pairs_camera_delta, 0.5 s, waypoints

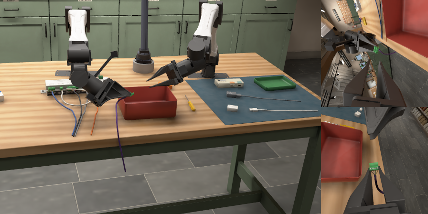R -117 -48 1564, 80 55 24, 31 -2 -95, 20. L -34 -84 1583, -88 41 -24, 40 91 10, 22. Camera 762, 6 -90 -43

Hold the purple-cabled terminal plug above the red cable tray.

R: position x=+0 y=+0 z=+0 rotation rx=+0.0 ry=+0.0 rz=+0.0 grip=-10 | L: position x=-33 y=+23 z=-6 rotation rx=+1.2 ry=-0.3 rz=+0.2 grip=-6
